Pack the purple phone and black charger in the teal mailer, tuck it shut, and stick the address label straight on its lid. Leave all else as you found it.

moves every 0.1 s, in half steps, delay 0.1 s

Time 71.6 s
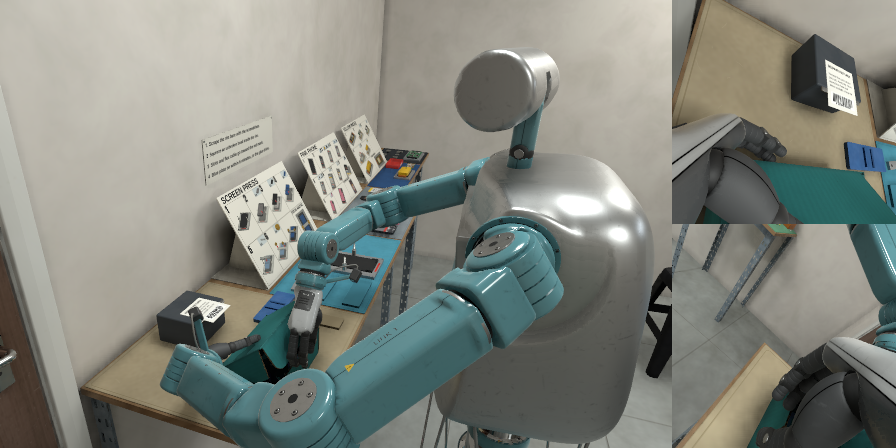C523 R487652441500600500467500406029t515525624i521569625m505569625e535601522 L454649439557526578568432472093t519508624i521401625m504398625e495600347

R495498503509502529500 L514514501510506515500t496487502i500507501m500504500
R502498499510502535500e507498517 L516518500512506518500
R505500497510502531500 L515522503512506518500t492491501
R511496494504502520500 L515524503512506518500t491496501i500499500
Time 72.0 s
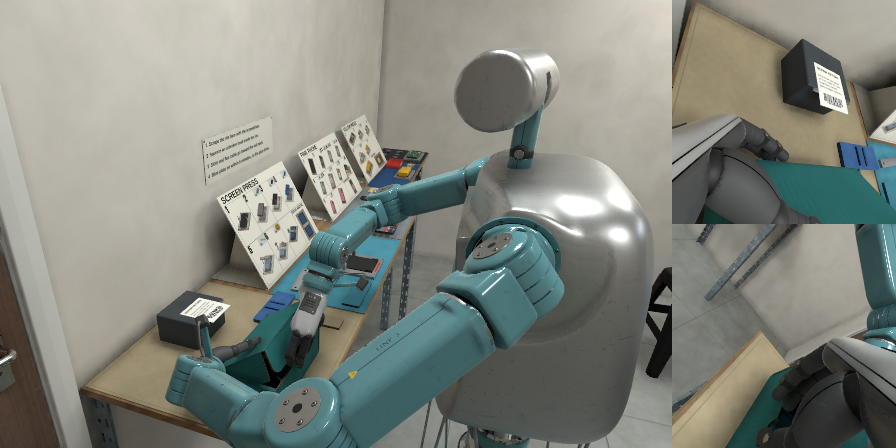C523 R486653441481598507467501405029t515525624i521569625m504569626e535601524 L455650439557525578573441465083t525501626i521408626m504399625e497602346

R519492492 L514524501512506518500t491498500
R527486490 L513524502511506517500t492500499i500498499m499501500
R533484489 L508522502510506515500t496501499i500498499
R535480488m501500500 L505522502509504513500
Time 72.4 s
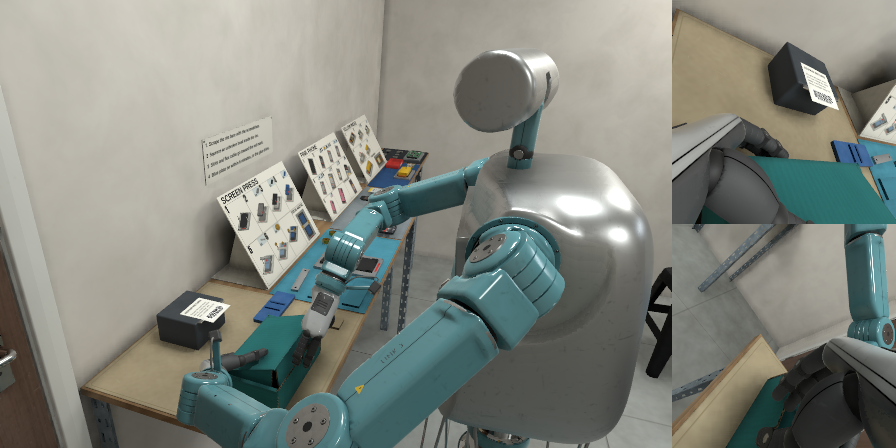C523 R491651440475597508467500406029t515525624i521569625m503569626e537602525 L457654440558525578578453458083t519502625i521407626m504400625e500608346

R535476488 L504524500506504511500t496500500m500501501
R530472488499500494500 L504522498504502507500m500501500
R520468496496500488500 L502520499503502505500
R502470517495500487500 L502514499t496500500
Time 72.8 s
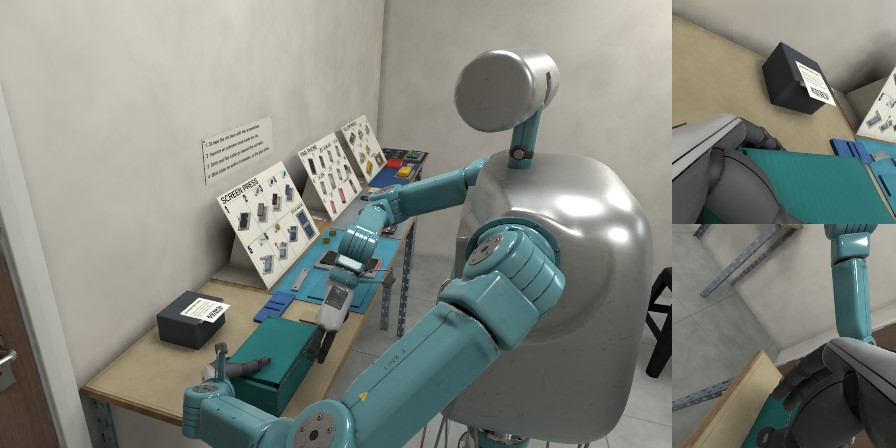C523 R497645437478597508466500406029t515525624i521569625m504569626e537601525 L458658440558526578580460454084t519503625i521405625m504400625e502612348

R488476541495500487500 L502506499
R480480552496500488500 L496492500
R479482554496500488500 L490474503
R479482554496500488500 L486452503499500498500t497501499i500496500
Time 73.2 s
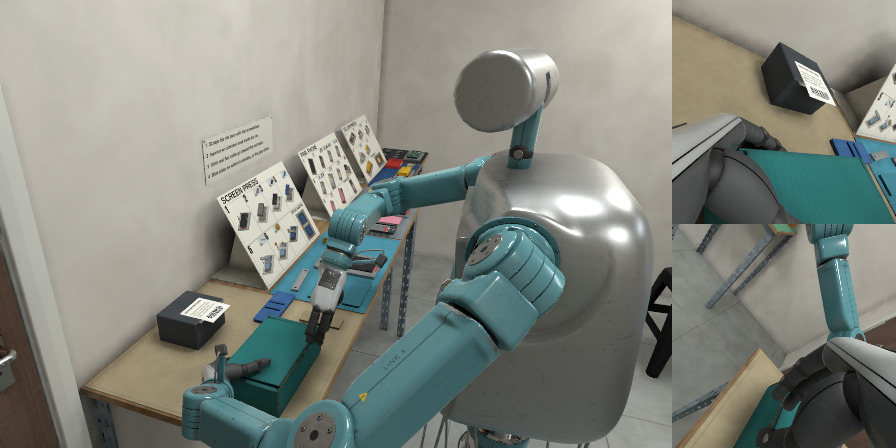C523 R495640446487599504466500406029t515525624i521569625m504569626e538597531 L457658440558526577580461454085t517503625i521405625m504401625e502613349

R480482552496500488500 L487442505t499503499
R488488532498500492500 L490458503i500497500
hold
hold
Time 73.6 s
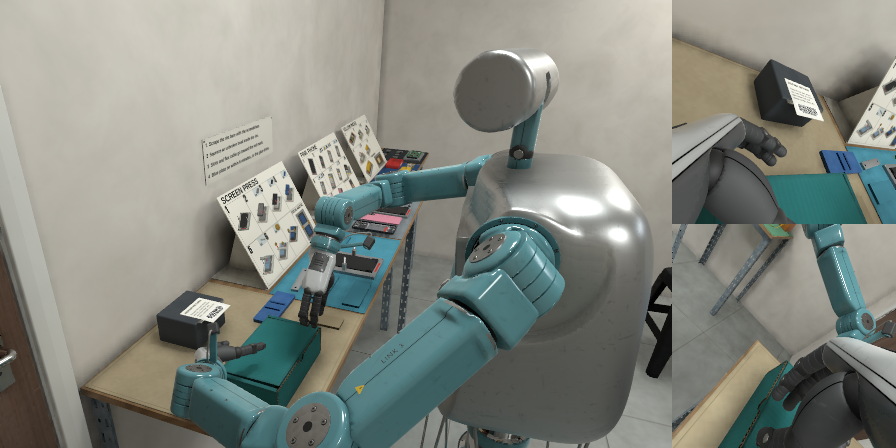C523 R493637454493600502467499406029t515525624i521569625m504569626e540594536 L455648441558526577579460454089t515505624i521401625m504401625e500608347

L500500500
hold
hold
L501500502
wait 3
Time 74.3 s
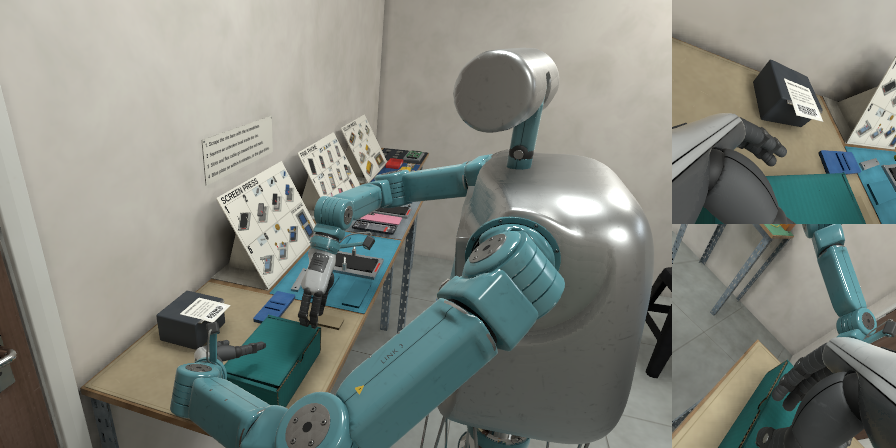C523 R492637454493600502466500406029t515525624i521569625m504569626e540594536 L455648441558526577579460454089t515506624i521401625m504401625e500608347

R496498514499500498500t500497501i500503500m500503500 L498492513495496512500t500493500i500505500m500506500
R490498528498500496500 L497484524489492526500t500487500i500511500m500512500e491472487
R484496545499500494500t500497500 L497474536485490540500t500487500i500511500m500513500e481454485
R483496552498500492500 L495470541482488546500t500488500i500511500m500512500
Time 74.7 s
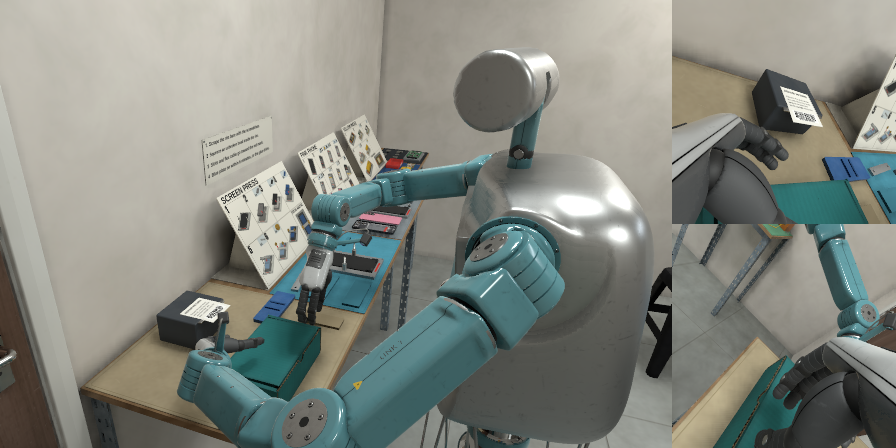C523 R491637458495600501466500406034t515522625i521572625m504572626e541593538 L454647444551537578585468459072t515496624i521409626m504409625e499606346

R485496547496500493500 L495474537486490542500t500487500i500511500m500512500
R489498533497500495500 L497480529490494533500t500488500i500511500m500512500
R490500528500500496500 L501486522491494525500t500490500i500512500m500512500
R489498526500500496500 L502486524491494525500t500501500i500502500m500501500
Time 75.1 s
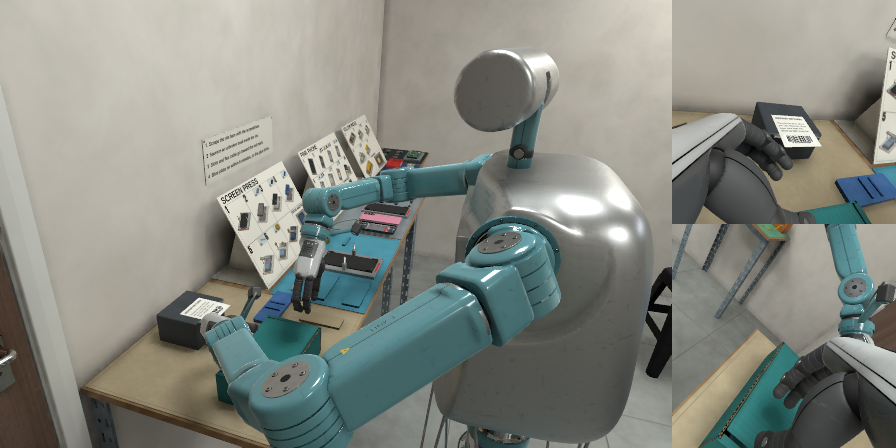C523 R489636466500600500466499406036t515521624i521572625m504572626e544592541 L453643451535555576593488466046t515483624i521421626m504423625e493594346

R488496536497502495500 L498488530489492533500t500503500i500501500m500500501e524566514
R485496547496502493500 L493488538484490543500t500497500i500504500m500503500e530584529
R482498555498500492500 L489490542482486551500t500496500e526578543
R480496559498500492500 L486494546482486555500t500495500
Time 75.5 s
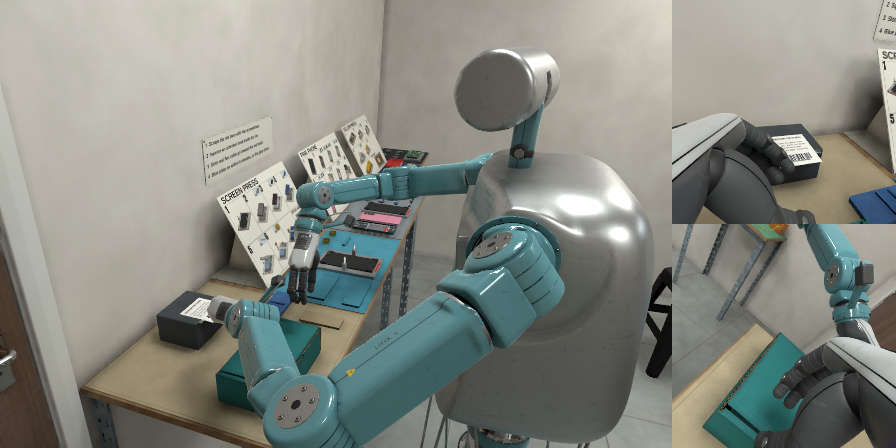C523 R486636474504600498466499406036t515521624i521572625m504572626e545591543 L452640457516568572595508471040t515482624i521426626m504427626e496603349

R480494559498500492500 L486500546482486555500t500495499i500504499
R480496559497500490500 L489504547482484555500t501487498i499509498m500504499
R480496559497500490500 L489508547480484556500t500499500i500501500m500501500
R480496559498500492500 L489512547479486554500t500495499i500503499m500502499e526544573
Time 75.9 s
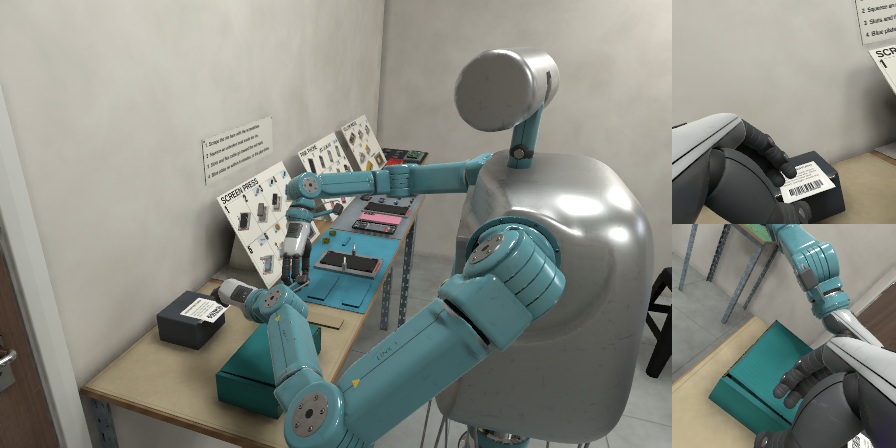C523 R482635488511599495466499406036t515521624i521572625m504572626e546590544 L448640468476576561586545478022t516471623i521436624m504432625e501617361

R482496551498500492500 L489512542481488549500t499505501i500495501m500498501e521532564
R485498540499500494500 L493510533485490540500
R491498525 L495506521491494525500i500496501
L499502510m500499500
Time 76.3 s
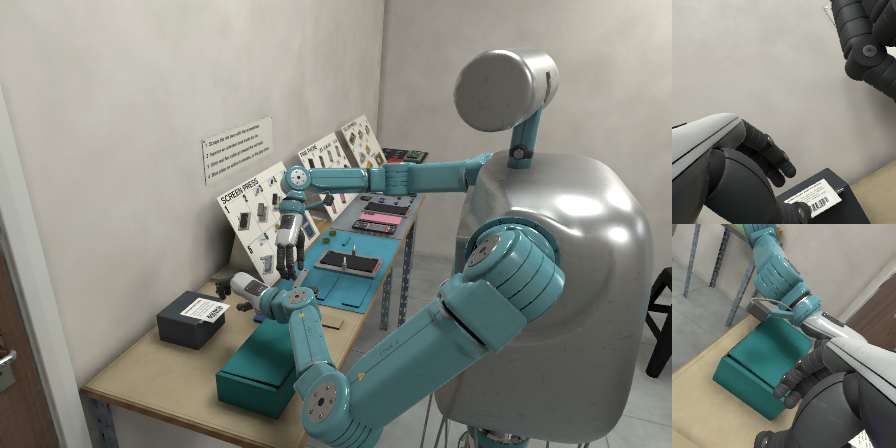C523 R478634497516599494466499406036t515521624i521572625m504572626e544589542 L445642476448570548570568477028t515475624i521432625m504431626e505624375

L501502502499500503500
hold
L500500500
L494506501
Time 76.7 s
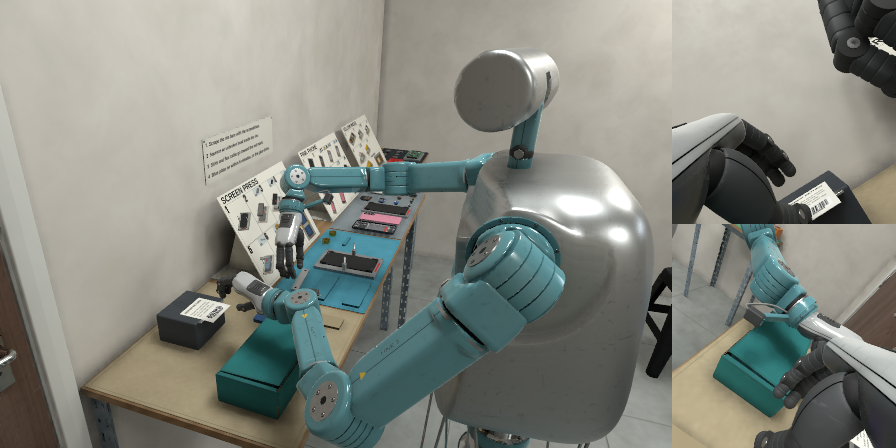C523 R478634498516599494466500406036t515521624i521572625m504572626e544589542 L444642476446569548568569477030t515476624i521431625m504430625e506625377

L484518504
L475530509
L467536511
L467534511
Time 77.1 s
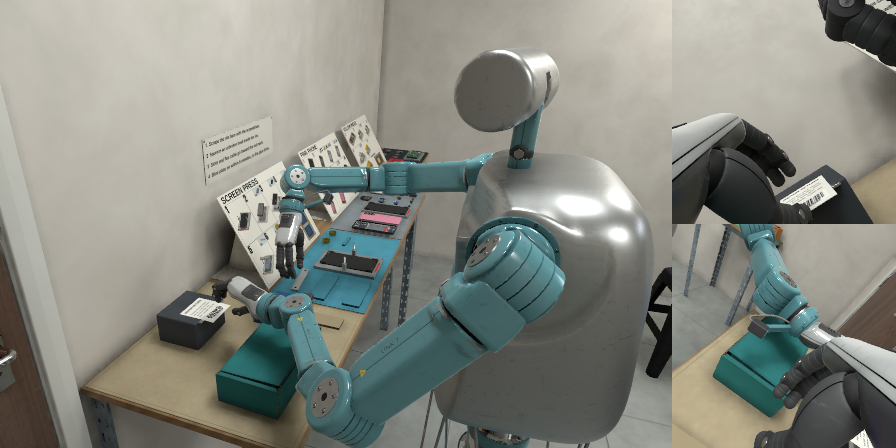C523 R478634498516599494466500406036t515521624i521572625m504572626e544589542 L441647477446569548568569477030t515476624i521431625m504430625e507625379

L471526509
L477516508
L482510505
L488504504
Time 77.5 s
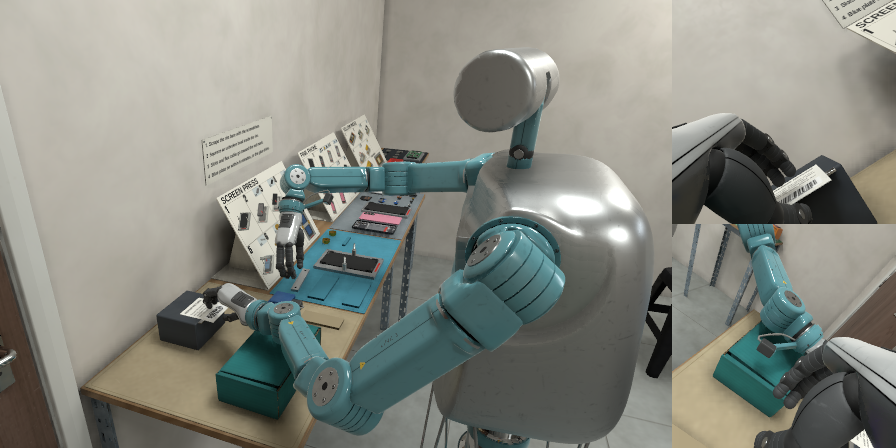C523 R478634498516599494466500406036t515521624i521572625m504572626e544589542 L435652479446569548568569477030t515476624i521431625m504430625e507625384

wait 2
Lt500499500i500501500m500501500
Lt500495500i500505500m500505500
hold
Lt500495500i500506500m500505500
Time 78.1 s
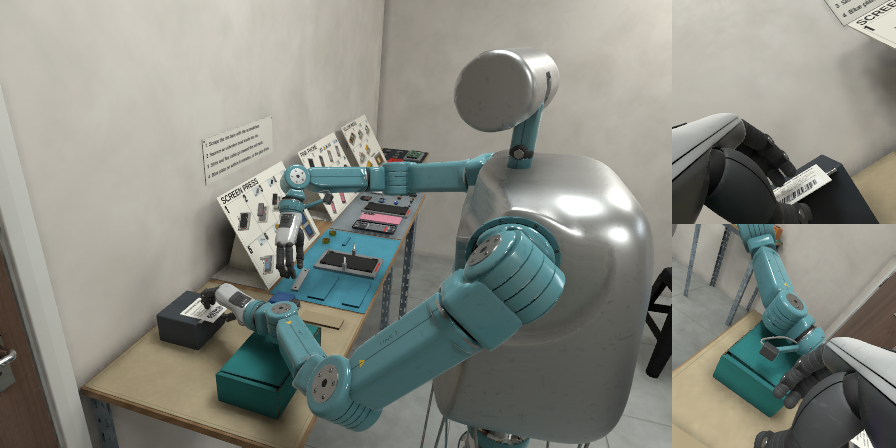C523 R478634498516599494466500406036t515521624i521572625m504572626e544589542 L434652480446569548568569477027t515474624i521432626m504432625e507625386

Lt500496500i500506500m500505500
Lt500496500i500506500m500505500
Lt500496500i500506500m500505500
Lt500496500i500506500m500505500
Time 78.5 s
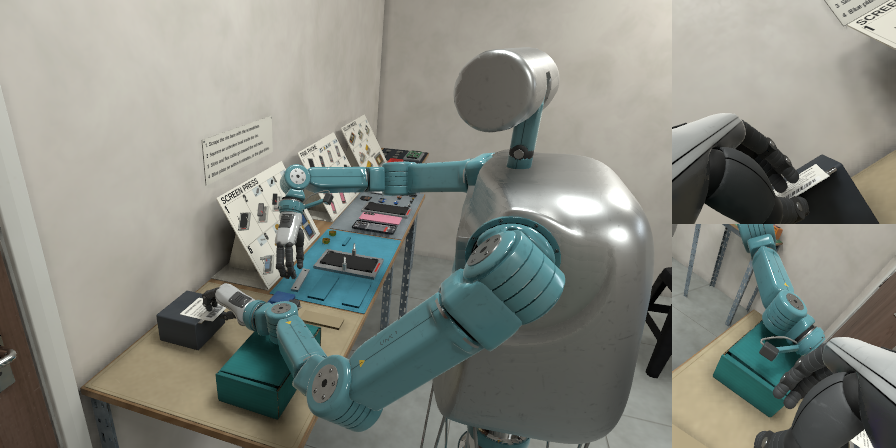C523 R478634498516599494466500406036t515521624i521572625m504572626e544589542 L434652480446569548568569477014t515469624i521440626m504439626e507625386

Lt500496500i500506500m500506500
Lt500495500i500506500m500506500
Lt500495500m500501499
Lt500495500m500500499
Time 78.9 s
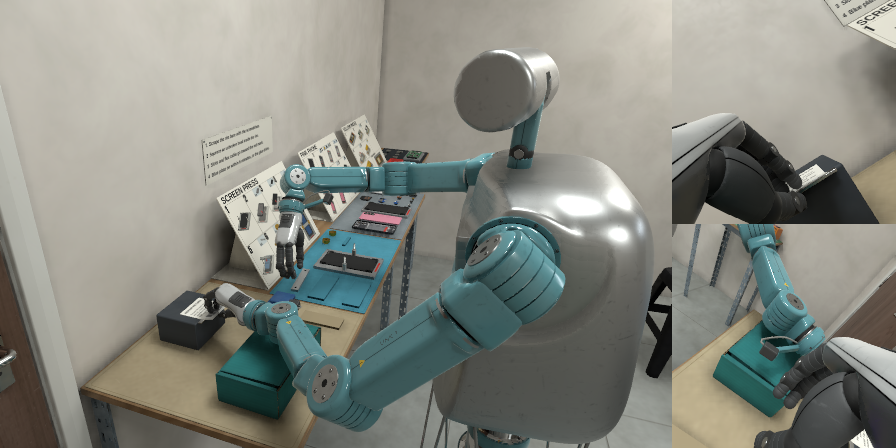C523 R478634498516599494466500406036t515521624i521572625m504572626e544589542 L434652480446569548568569477004t515464625i521447626m504444626e506625385

Lt500497500i500504499m500502499
Lt500494498i500508498m500505499
Lt501489496i499511496m500506498
Lt501486494i498512495m500507497
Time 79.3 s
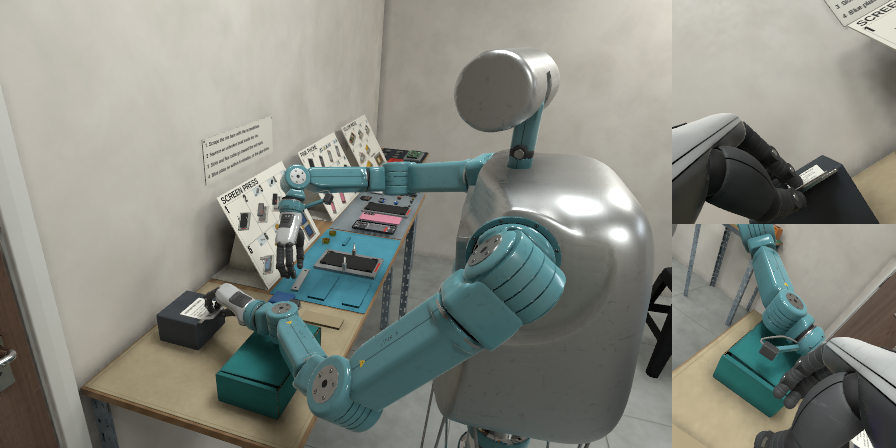C523 R478634498516599494466500406036t515521624i521572625m504572626e544589542 L434652480446569548568569477001t515463625i522448626m504444626e507625385

Lt501488495
L500500500
L500490500
L500478500e486488491
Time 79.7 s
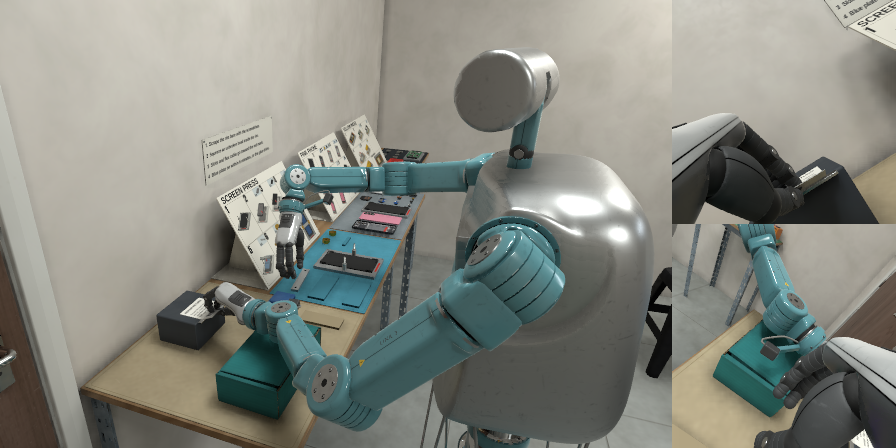C523 R478634498516599494466500406036t515521624i521572625m504572626e544589542 L434651480446569548568570477000t515460624i520449626m504446625e506625386

L500464500i500511496m501503499
L502452499
L503442501t501494498i500508497m500502499
L511438492
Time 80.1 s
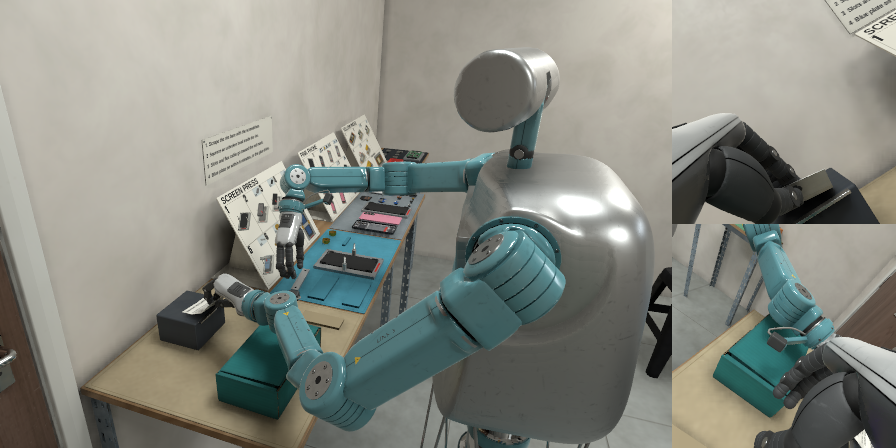C523 R478634498516599494466500406036t515521624i521572625m504572626e544589542 L434645480446569548568569477000t515460623i521450626m505447625e504622384

L529434478502498499500
L551452459504496495500e499500448
L569478442506492494500e516514437
L579498432508490493500t501491497i499508497e532524433
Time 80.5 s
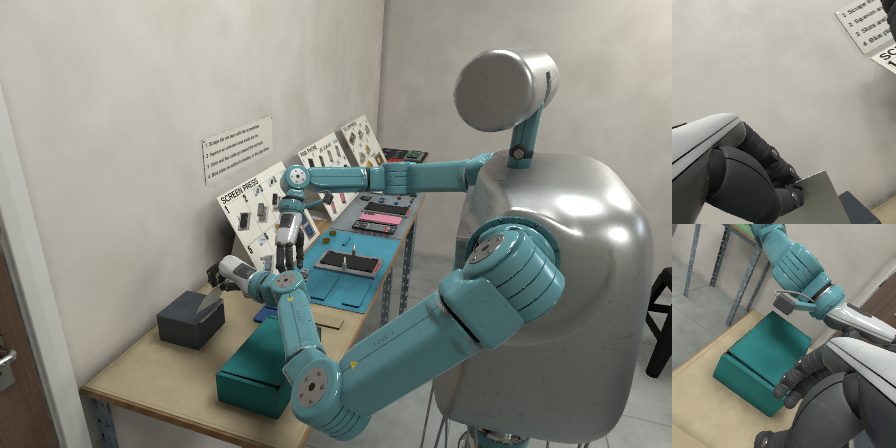C523 R478634498516599494466500406036t515521624i521572625m504572626e544589542 L440632475446569548570569479000t515460623i521450625m504447625e502620376

L585504429507490492500t501490497i499509497m500503499e543528432
L585504429507492492500t502489496i499510496e545524432
L584506428509490491500e547520436
L574506435508490493500i498508497m501503498e545516444
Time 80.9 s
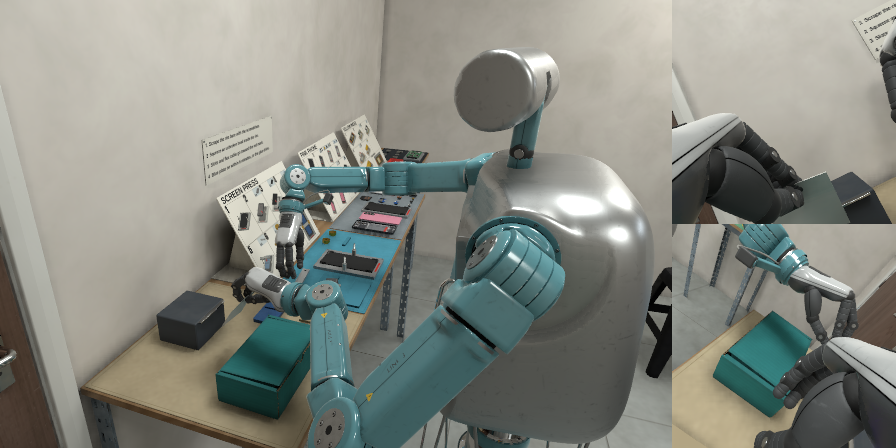C523 R478634498516599494466500406036t515521624i521572625m504572626e544589542 L457632461447570548574566487000t515461624i522452625m504447625e509625362

L558504448506492494500i498507497e536512458
L537504468
L516502487
hold
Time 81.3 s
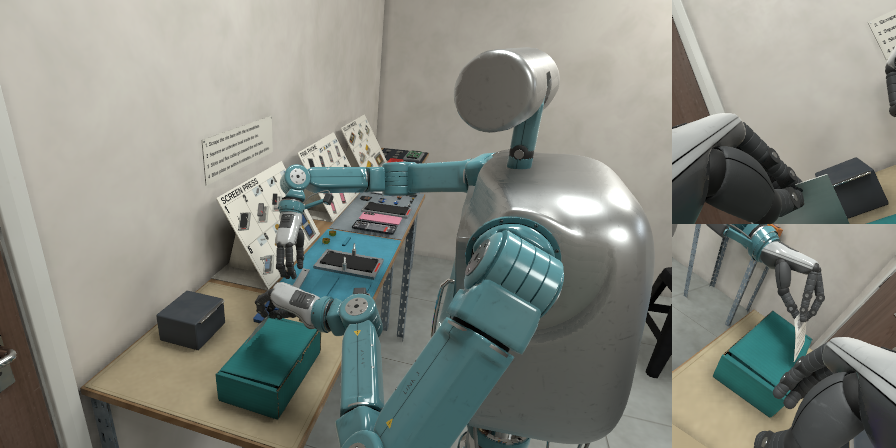C523 R478634498516599494466500406036t515521624i521572625m504572626e544589542 L469632450447570548577563493000t515461624i521452625m505447625e517628352

hold
R492506477501504502500e493496495 L498510501502498499500
R482514450502508504500 L498520501504496498500
R472520424504512507500 L502530499504496498500
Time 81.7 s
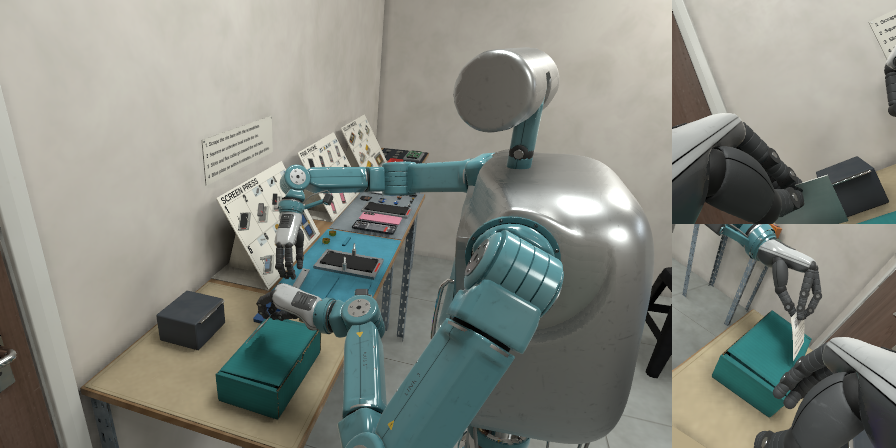C523 R478634498516599494465500406036t515521624i521572625m504572626e543588542 L470633449447570548578563494000t515461624i521452625m505447625e518628352

R466526407506514511500 L507534496504496500500
R463526397506514511500 L515534494
R462526396504514512500e465506448 L519530492
R463526397505516513500 L519530492
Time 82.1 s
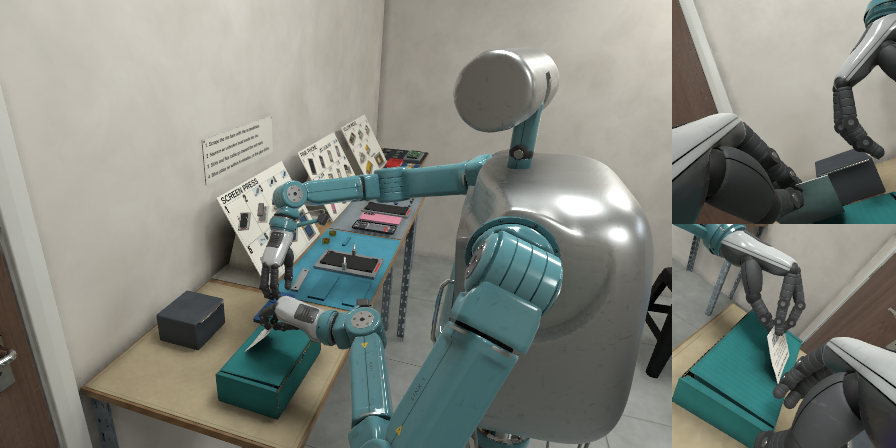C523 R470639478509600497456501410036t515521624i521572625m504572626e538591534 L472640449446569549578562498000t515461624i521452625m505447625e522631352

R465526401505514513500 L517530493
R476532413503510510500 L513530495e510500493
R486538432503508505500 L510532497
R496538459 L508526498
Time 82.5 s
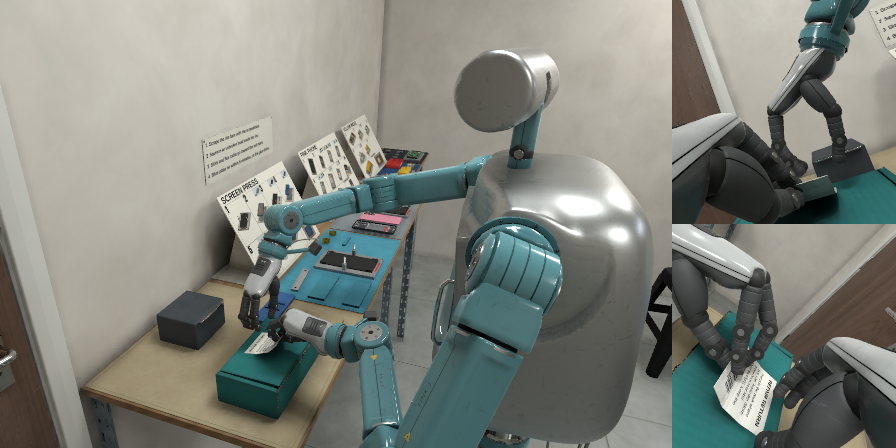C523 R463645458502600499448500415036t515521624i521572625m504572626e531592521 L475646447446569549578562498000t515461624i521452625m505447625e525632350

R505534479 L506520499
R505526493499500503500
R504518495 L502504499
R504516498i500501500 Lt504488496i499506498
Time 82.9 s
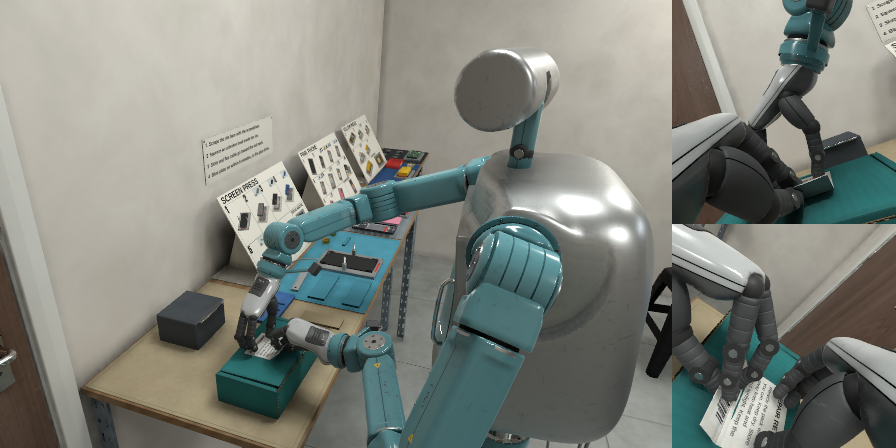C523 R463652452500600500446500416036t515521624i521571625m504572626e530596517 L476650447446569549578563498000t514461624i521452625m505447625e527632350

Rt500501500m500501500
hold
Rt501502500i500502500
Rt501503500
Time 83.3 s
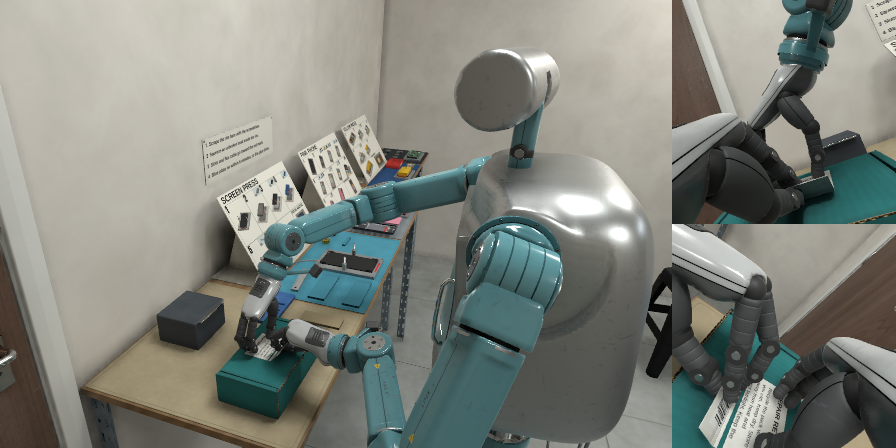C523 R463652451499600500446499416036t515520624i521571625m504571625e530596517 L476651447446569549578562498000t515461624i521452625m505447625e527632350

Rm500502500
Rt501503501 Lt503491497i499506498m500503499
Ri500501501 L502494499498500496500t501497499i500502499m500501499
Rt501504500i500499500m500499500 L502492499497500495500t500501500i500499500m500499500
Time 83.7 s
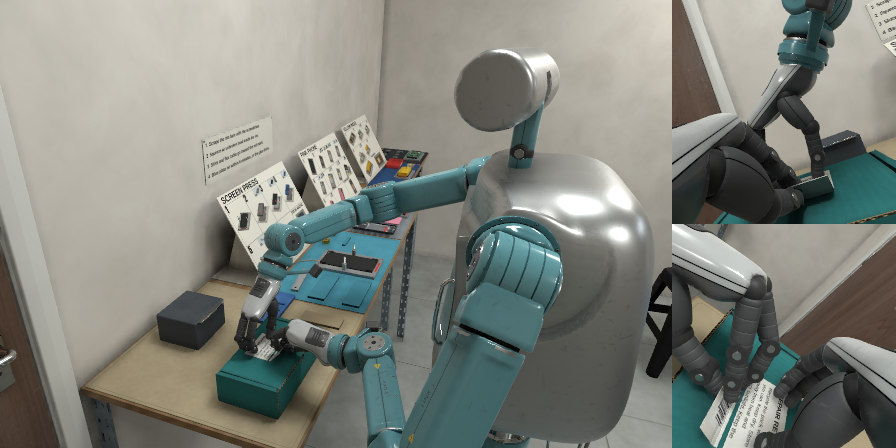C523 R463652452500600500446500416037t515520624i521572625m504572625e530596517 L476651447446569549578562498000t515461624i521451625m505447625e527632350

Rt500501499i500499500m500499500 L502492499499500494500t500501500i500499500
L502492499498500492500t501501500i500498501m500498500
L502492499498500492500t501502500i500497501m500497500
Rt500502500 L504492498498500492500t501505499i500492500m500494500
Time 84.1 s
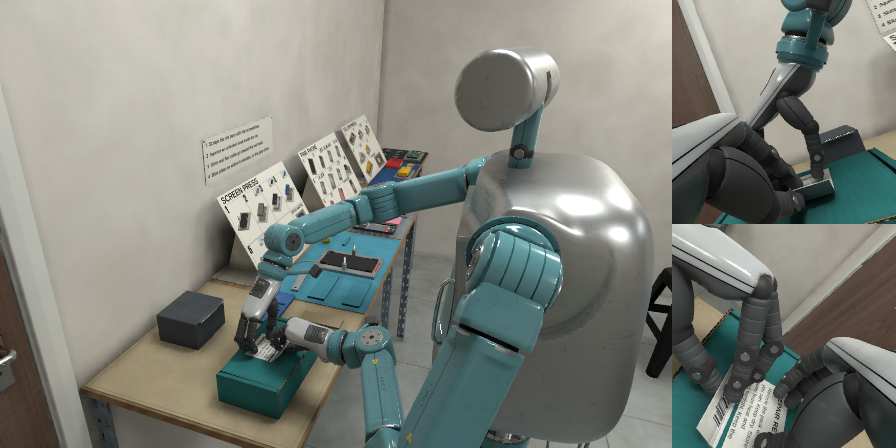C523 R463652451500600500446500416037t515520624i521572625m504572625e530596517 L477650447450573547582558497002t514464624i521449626m505445625e526632350

Rm500501501 L508492498496500488500t502510499i500486500m500491500
Rt500503500 L512492496495500487500t502510500i500486501
L516490496495502487500t503508500i500493500
L517492493495502487500t503506500
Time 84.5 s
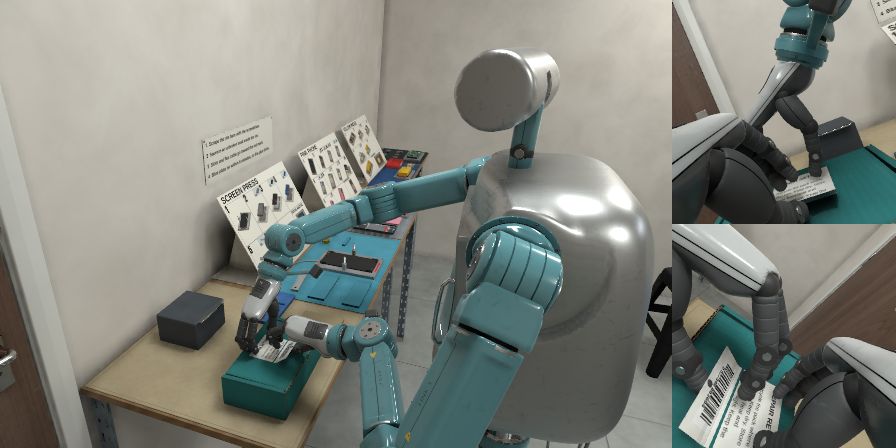C523 R463652451500600499446499416035t516521624i521572625m504572625e530596517 L478650446456578545586551495022t514473624i521436626m505436625e525631350

Ri500501500 L519492494496500484500
L521490493495500482500t502503500
Rt497501501i500502501m500502501 L518488495491500480500
Rt496500501 L508486493490500478500t500498501e475492509
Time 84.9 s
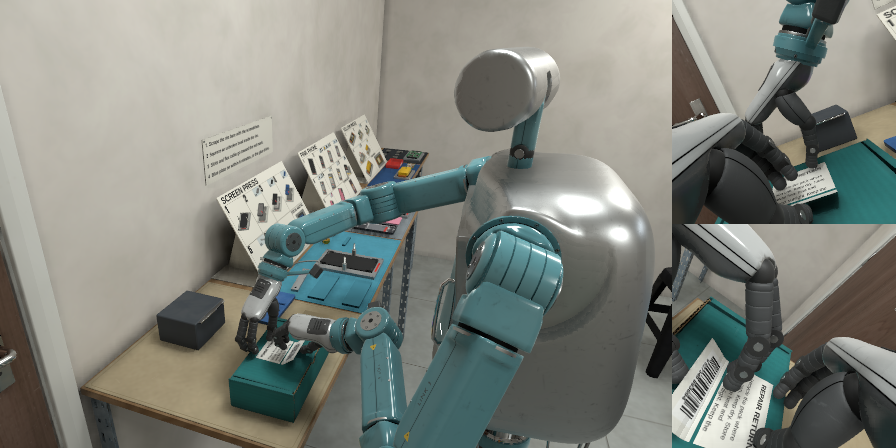C523 R464652451500600499446499416034t517523624i521572625m504572625e530596517 L482649445465584542591541493026t516477624i521436626m505436625e524631350

Ri500499500 L493482483491500480500t499495501
Rt495499500i500499499 L479476466493502483500t499494500
Rt495498500 L471470450489510488500
R500510504 L464468442483520493500
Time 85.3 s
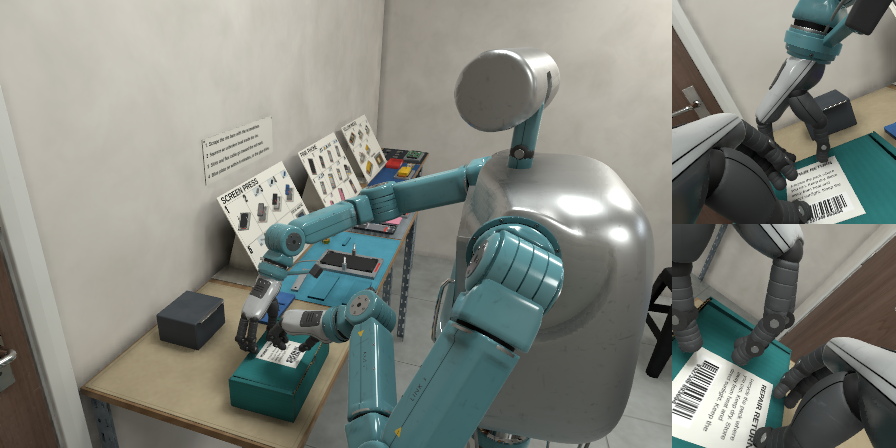C523 R464652451500600499446499416034t517523625i521572625m504572626e530596517 L481645439478590537596528490021t515473624i521436626m505436625e519628349

R500500504t495498500 L460470442479532502500
R502488504t495497500m500502500 L456476444476540511500
R515482499500494500500t498498500 L455476442475544513500e481400424
R529484491500488500500t502499500m500499500 L460476442475546513500
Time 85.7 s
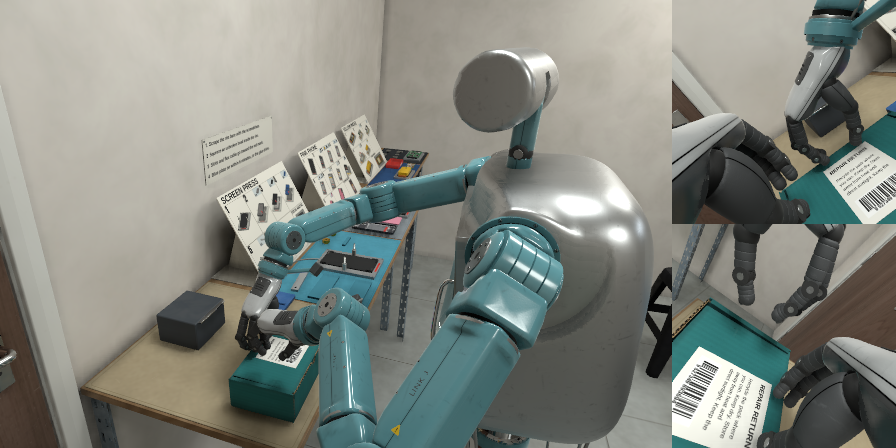C523 R464650451500600500446500416037t512521625i521572625m504574626e530596517 L472639427482595526589527463020t515471624i521436626m505436625e513613334

R535496488500486500500t503500500m500499500 L466480450478538510500
R532504487500486500500 L473486462484528509500
R521506493 L482492480491516505500
hold
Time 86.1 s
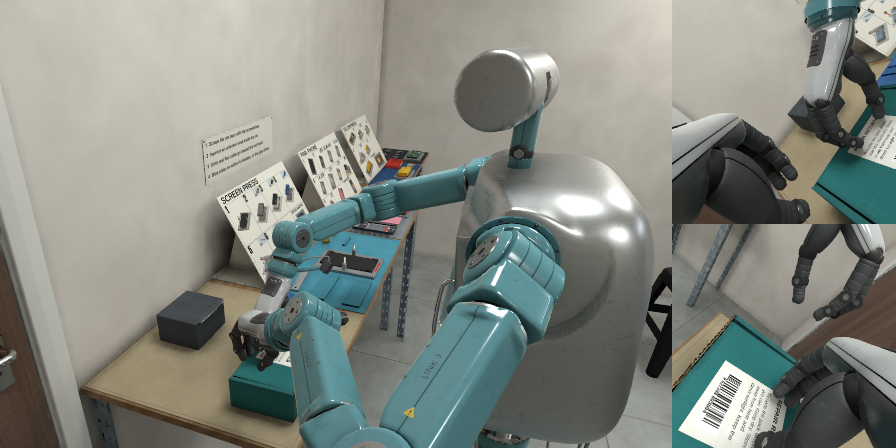C523 R471650449499600500455500411037t515521625i521572625m504573626e531596520 L466635417480597517574526438020t515471624i521436626m505436625e512596323

hold
hold
hold
R519508492500492500500 Lt500503500i500496500m500496500
R536514487500488500500e507504508 Lt500509500i500491500m500491500
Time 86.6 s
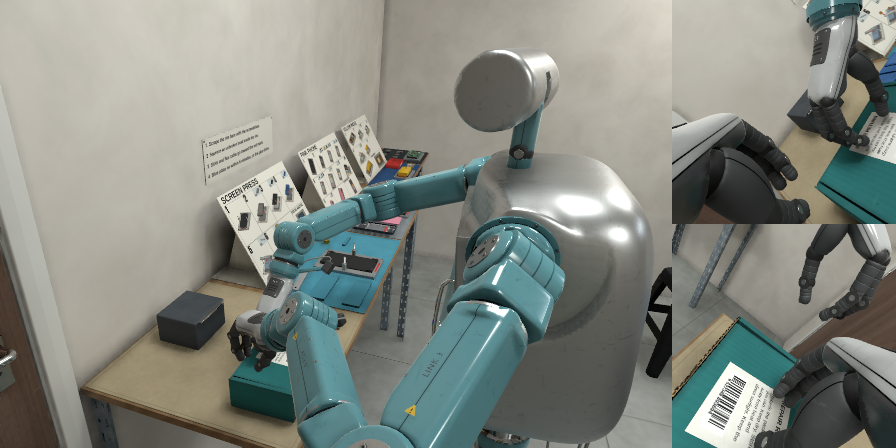C523 R471650449500600500455500411036t515521625i521572625m504573626e532596520 L465635416480597517573526437020t515471624i521436626m505436625e512594322

R529518491500490500500e506504506 Lt500514500i500486500m500486500
R510514497
R503512501
R503508501
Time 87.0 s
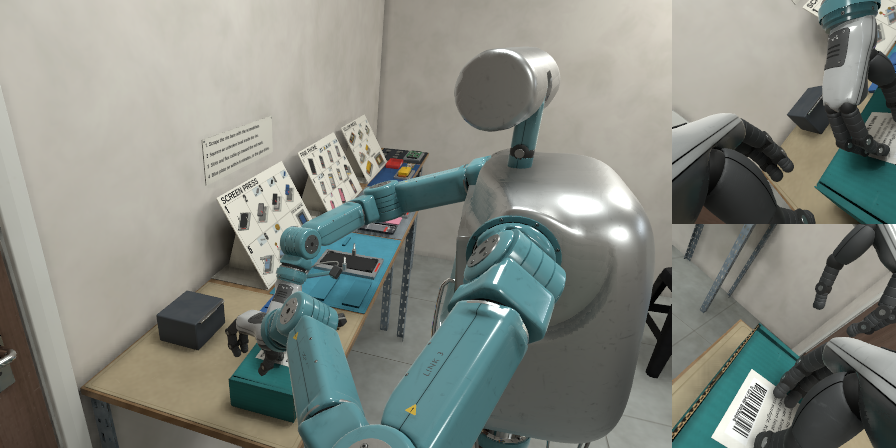C523 R476652447499600500461499408036t515521625i521572625m504572625e533597521 L466635416480597517573526437045t515483624i521423626m505423625e512594322

R504496500
R512484498t501501500
R527484492
R539498488
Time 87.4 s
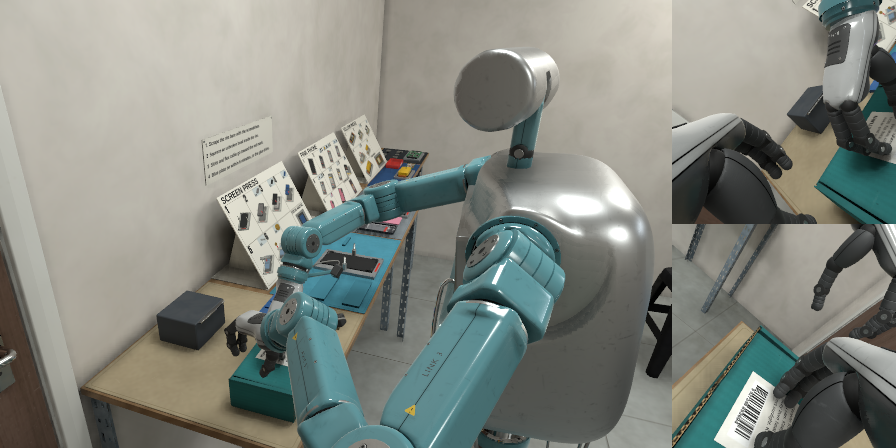C523 R477651447500600500461500408036t515521625i521572625m504573626e533596522 L465635416481597517573526437049t515486624i521421626m504421625e512594322

R531516490
R514524497
R504518500
R501506502
